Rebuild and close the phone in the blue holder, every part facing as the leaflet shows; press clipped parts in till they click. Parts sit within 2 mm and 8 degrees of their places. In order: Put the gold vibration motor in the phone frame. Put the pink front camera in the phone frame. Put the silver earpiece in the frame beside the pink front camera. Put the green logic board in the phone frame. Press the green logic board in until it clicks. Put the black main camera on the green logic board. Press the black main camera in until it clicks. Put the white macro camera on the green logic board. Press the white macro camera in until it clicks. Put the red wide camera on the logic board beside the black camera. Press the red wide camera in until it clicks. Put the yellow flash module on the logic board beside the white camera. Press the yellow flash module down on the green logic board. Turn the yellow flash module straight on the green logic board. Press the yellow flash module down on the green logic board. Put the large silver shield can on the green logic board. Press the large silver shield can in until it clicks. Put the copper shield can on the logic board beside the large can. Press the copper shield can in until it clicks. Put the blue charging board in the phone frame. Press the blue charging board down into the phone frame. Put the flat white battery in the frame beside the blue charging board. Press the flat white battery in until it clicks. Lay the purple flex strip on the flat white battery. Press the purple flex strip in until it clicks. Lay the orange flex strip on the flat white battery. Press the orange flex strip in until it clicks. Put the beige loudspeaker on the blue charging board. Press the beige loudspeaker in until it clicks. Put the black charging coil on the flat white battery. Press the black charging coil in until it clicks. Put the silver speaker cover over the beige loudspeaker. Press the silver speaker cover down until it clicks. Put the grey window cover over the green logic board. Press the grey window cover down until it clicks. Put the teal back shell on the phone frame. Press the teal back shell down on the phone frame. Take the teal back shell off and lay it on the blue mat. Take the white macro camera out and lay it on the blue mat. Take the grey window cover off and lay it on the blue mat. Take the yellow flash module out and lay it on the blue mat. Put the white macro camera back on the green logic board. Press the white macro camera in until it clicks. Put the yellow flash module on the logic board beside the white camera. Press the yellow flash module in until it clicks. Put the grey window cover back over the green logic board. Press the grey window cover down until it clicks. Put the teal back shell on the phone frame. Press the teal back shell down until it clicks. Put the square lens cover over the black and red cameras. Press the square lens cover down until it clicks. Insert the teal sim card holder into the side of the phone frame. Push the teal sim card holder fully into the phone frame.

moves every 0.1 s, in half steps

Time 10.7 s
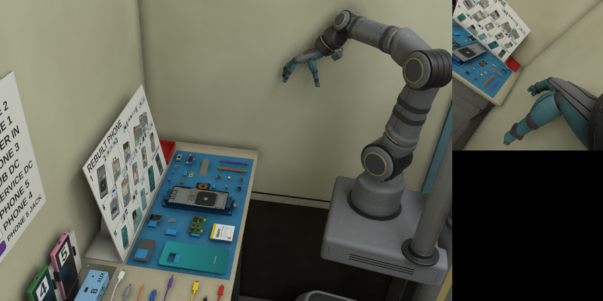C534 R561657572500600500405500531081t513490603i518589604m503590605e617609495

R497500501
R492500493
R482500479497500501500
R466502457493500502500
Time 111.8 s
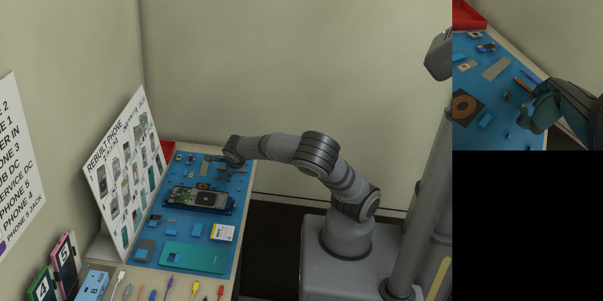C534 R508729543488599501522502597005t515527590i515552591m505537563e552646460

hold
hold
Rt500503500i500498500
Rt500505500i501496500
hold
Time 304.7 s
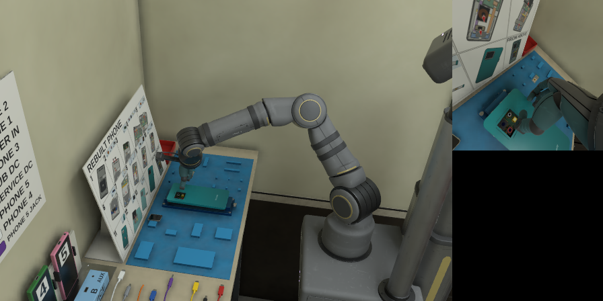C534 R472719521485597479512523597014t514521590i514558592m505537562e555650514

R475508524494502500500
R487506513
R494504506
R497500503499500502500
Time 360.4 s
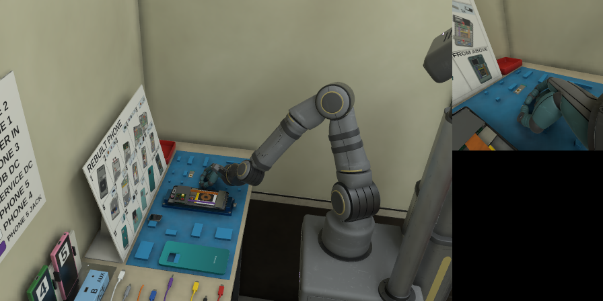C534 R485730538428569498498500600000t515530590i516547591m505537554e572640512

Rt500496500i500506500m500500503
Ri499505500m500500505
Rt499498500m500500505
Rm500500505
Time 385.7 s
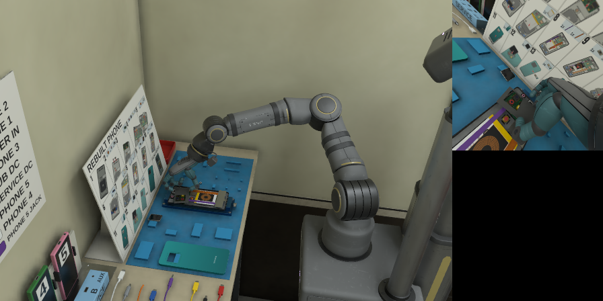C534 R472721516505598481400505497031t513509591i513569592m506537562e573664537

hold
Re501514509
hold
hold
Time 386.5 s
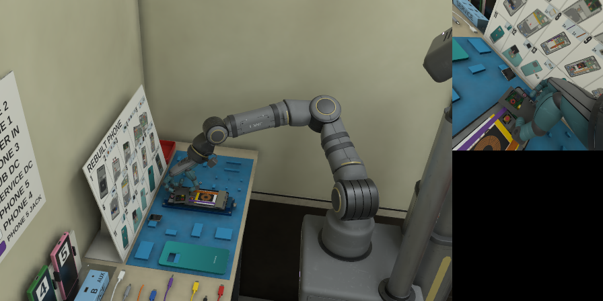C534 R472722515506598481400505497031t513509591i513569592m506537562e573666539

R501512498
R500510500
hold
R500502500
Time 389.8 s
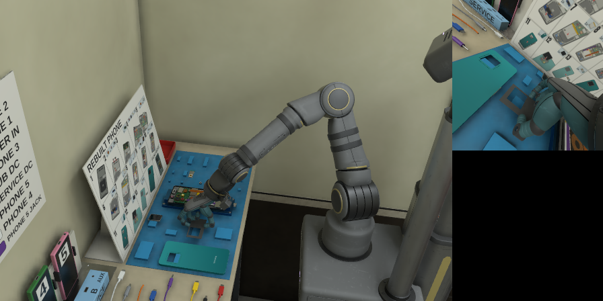C534 R485728485506599485402509517024t513514590i513564592m506537556e573643517

hold
R500504500
hold
hold
hold
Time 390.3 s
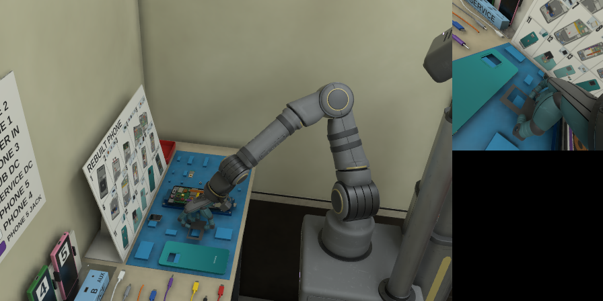C534 R485729485506599485402509518024t513514590i513564592m506537556e572643516

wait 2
R500504500
R500508500
R500508500
R497506501
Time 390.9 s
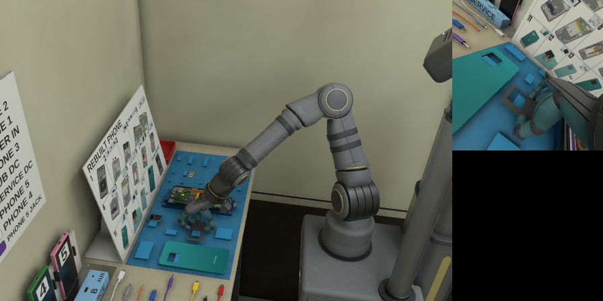C534 R485730484506599485402509518024t513514590i513564592m506537556e572643516

R499504502
hold
Rt500501500i500499500
Rt500499500i500501500
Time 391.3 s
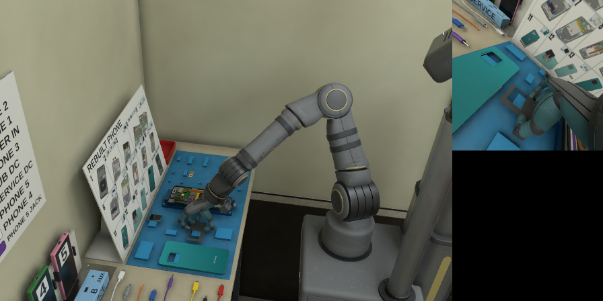C534 R485730485506599485402509518024t513514591i513564592m506537556e571643516

Rt499498500
Rt499497500i500502500
Rt499497500i500503500
Rt500496501i499505500m500500501
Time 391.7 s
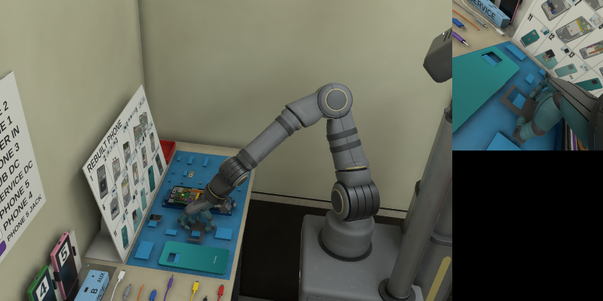C534 R485730485506599485402509518028t512512591i513566592m506537556e571643516

Rm500500503
Rm500500505
Ri500501500
Rm500500503
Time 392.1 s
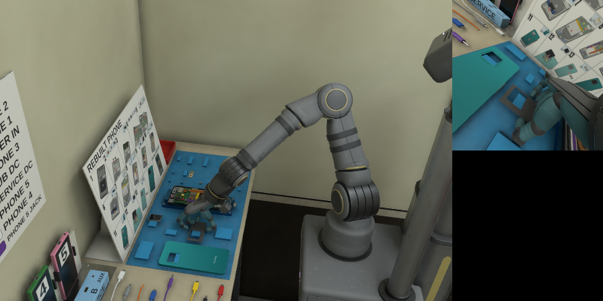C534 R485730485506599485402509518032t512509591i513570592m506537561e571643516

R498496499
R500494500
R500488500m500500501
R499486502
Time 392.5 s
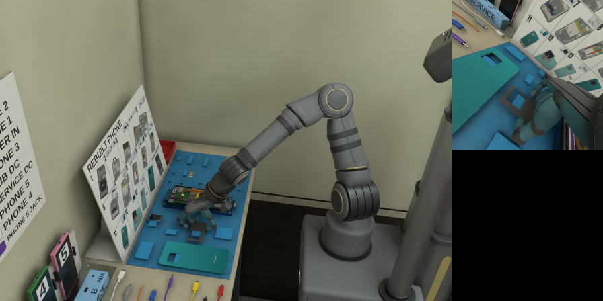C534 R485729485506599485402509518032t512509591i513570592m506537562e572643516

R500482500
R499482502
hold
hold
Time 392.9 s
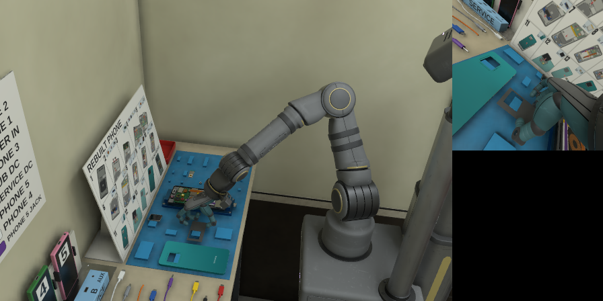C534 R485726485506599485402509518032t512509591i513570592m506537562e573643517

hold
R496490507500502500500t500502499i500497499
R492480518500504500500t501508499i501492500
R484472541501506503500t502511499i502488500
R479474565501510503500t502511499i502488500
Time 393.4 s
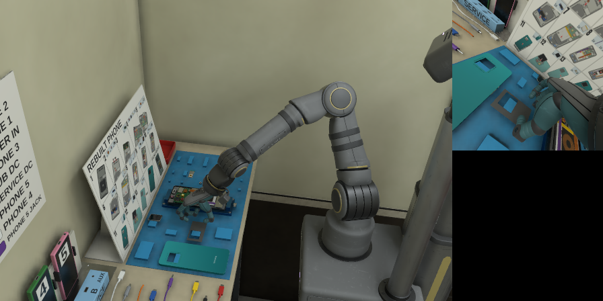C534 R484724488505599485402508520023t513515591i514563592m506537562e574643518

R473480582503512505500t501509500i501489500
R470486591503514505500i500495500
R468490593504514506500t500504500i500496500
R469492589504514506500t500503500i500499500
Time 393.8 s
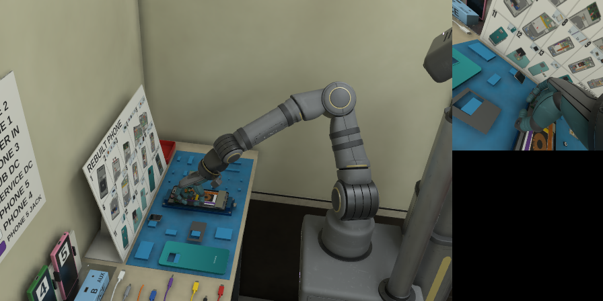C534 R480721501502599486404506526010t514523591i515554592m506537562e576646523

R473494575504512506500t500496499i501496499m500500499e495508509
R479496563503510505500t500498500i500499500m499500500e496506505
R486498544501508503500t501500500
R491500529t500503499i500499499m500500499
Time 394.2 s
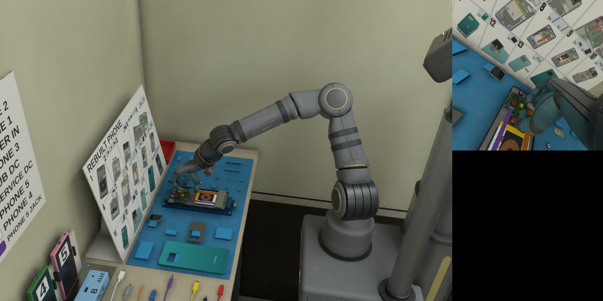C534 R475720515498599488406502534009t514523591i515552592m505536562e575648525

R493500515t500501500i500501500m500500501
R495500509501502503500i500499500
Rt500502499i500498499m500500499
Rt500501500i500499500m500501500
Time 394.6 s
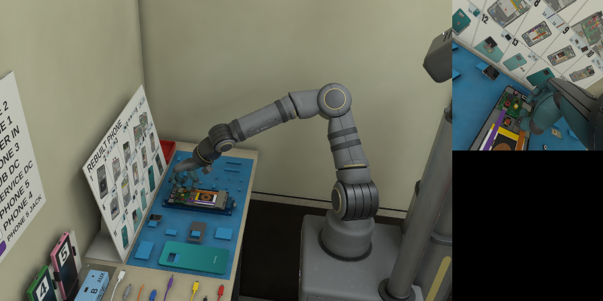C534 R474720517497599488406501535007t514524590i515551591m505536562e574648525

Rt500503499i500498499m500500499
Rt500501501i500502501m500500501
hold
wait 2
R499508491501500498500
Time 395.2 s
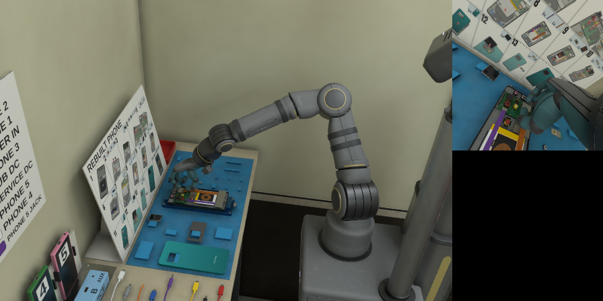C534 R474720517496599488406501535006t515526591i515552592m505537562e574648525

R497514484501502498500
R495518484
R496516492
R499512497
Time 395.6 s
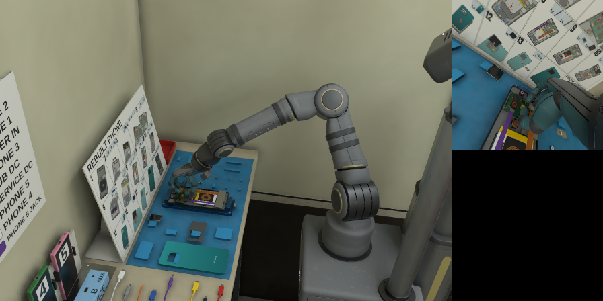C534 R473723515497599488407502536006t515526591i515552592m505537562e572648523

R500508500
hold
R500502500
hold
Rt500505500i500495500
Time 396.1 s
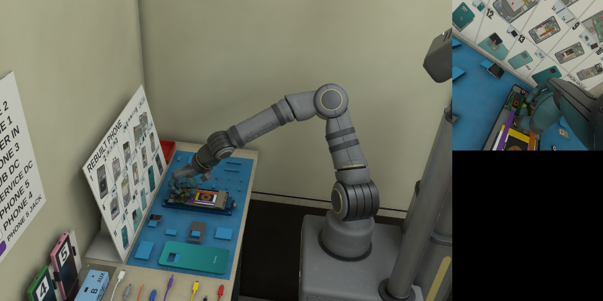C534 R473724515497599488407501536006t515526591i515552592m505537562e572648523

hold
Ri500495500
Rt500503500i501495500
Rt500503500i501495500
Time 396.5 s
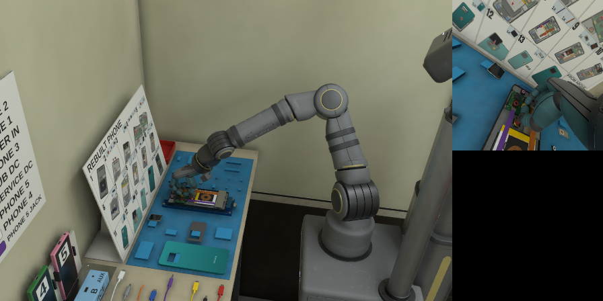C534 R473724515497599488407501536000t515531591i515547592m505537562e572648523

Rt500498500i500499500
Rt500501498i500498498m500500499
Rt501502497i501497497m500500497
R499498502
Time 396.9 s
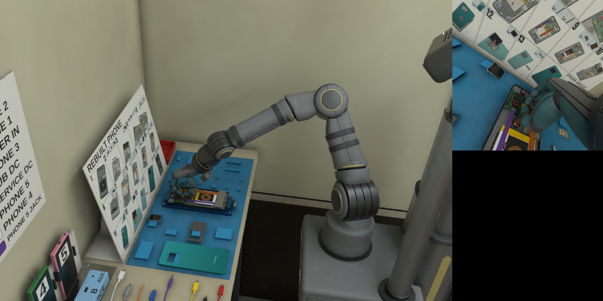C534 R473724515497599488407502536000t515530590i516546592m505537561e572648523

R499494502t501504498i501496498m500500497
R504488508t500504499m500500497
R510482522500496500500
R522482547500494500500m500500497
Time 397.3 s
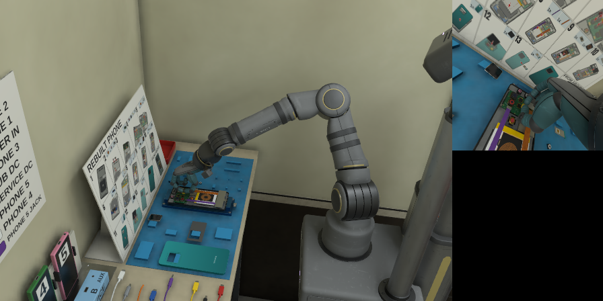C534 R474721517497599488406501535000t515530590i516546592m505537557e573648524

R535488574500490500500
R545500595500488500500
R550510605500486500500m500501498
R545522599499486502500
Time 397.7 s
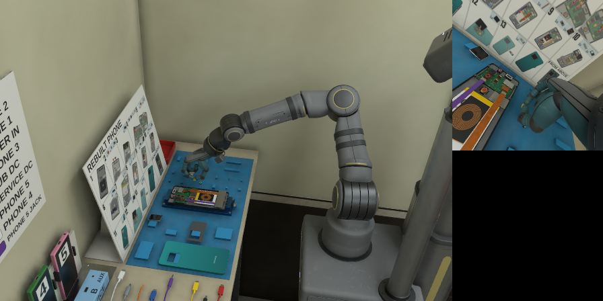C534 R482722533498599488404501528000t515531590i516546592m505537555e583654532

R540534585500488500500
R529538560500490500500
R516534535
R507524517
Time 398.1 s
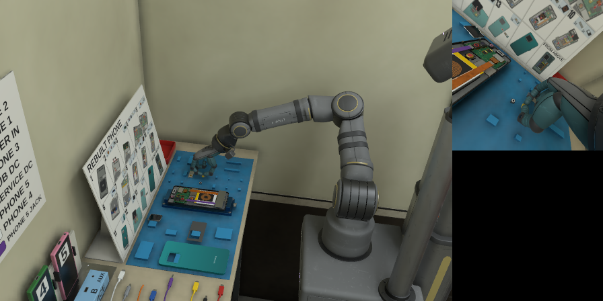C534 R487728544498599488403501522000t515531590i516546592m505538554e590663539

R503516505
R499510502
hold
hold
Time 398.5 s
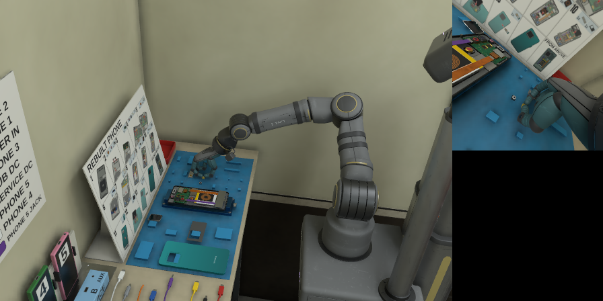C534 R487730544498599488403501523000t515531590i516546592m505538554e590664540

R500500500
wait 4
R500504500
R500508500
R498508499
R498506499t500503499i500497499
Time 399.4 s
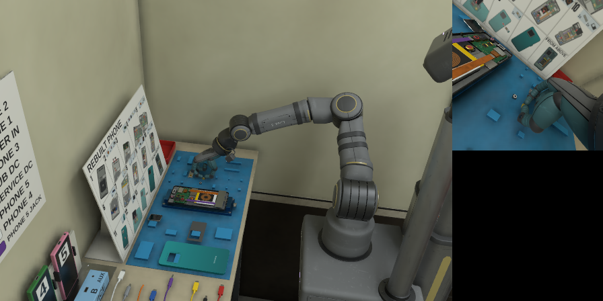C534 R487731544498599488403501523000t515531590i516546592m505538554e589664540

Rt500501500i500499500
Rt500499500i500501500
Rt500498500i500502500
Rt500497500i500503500
Rt500497500i500503500
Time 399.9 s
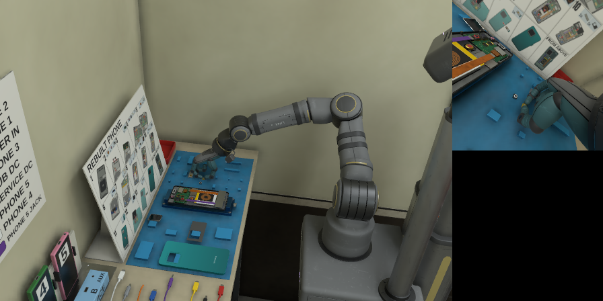C534 R487731544498599488403501523001t515529591i516547592m505538554e589664540

Rt500497500i499505500m500499503
Rm500500505
Rt500499500m500499506
Rm500500505
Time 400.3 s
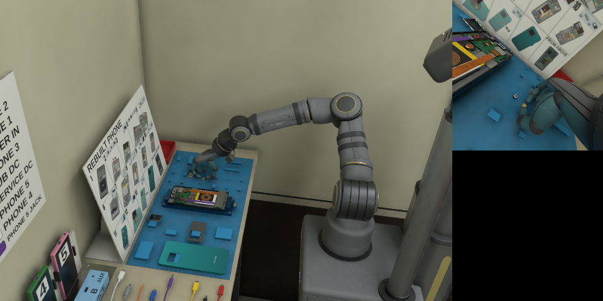C534 R487731544498599488403501523006t515526590i515552592m505537558e589664540

hold
R500496500m500500502
R500494500
R500494500
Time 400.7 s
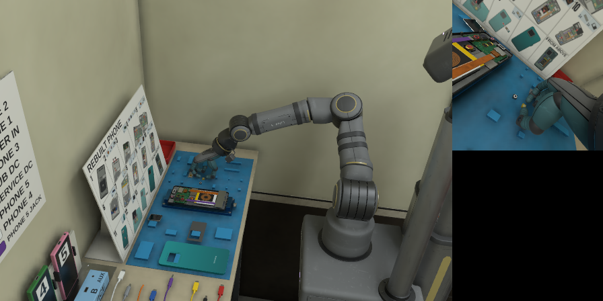C534 R487731544498599488403501523006t515526590i515552592m505537562e589664540

hold
hold
hold
R497492497500496500500
R496486494500490500500
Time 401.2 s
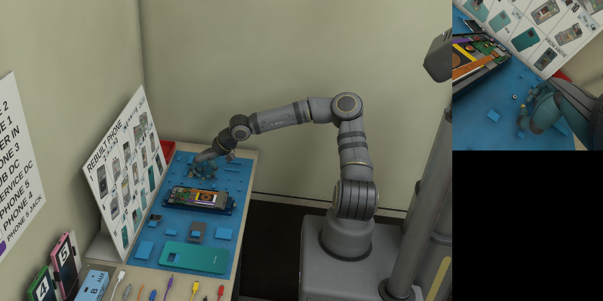C534 R487730544498599488402501522006t515526590i515552592m505537562e590664540

R492484491500484500500
R489488488498478499500
R488492486498476499500e496554526
R489494488500478500500e497584535
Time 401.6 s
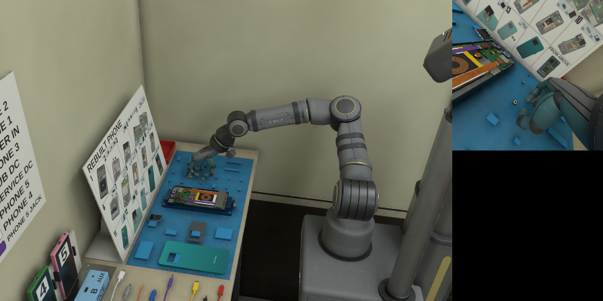C534 R486728542500599488401501512006t515526590i515552592m505537562e589669542

R494498494500486500500e498584531
R496500499500492500500e499568521
R496500499500496500500e496542511
Re496528507
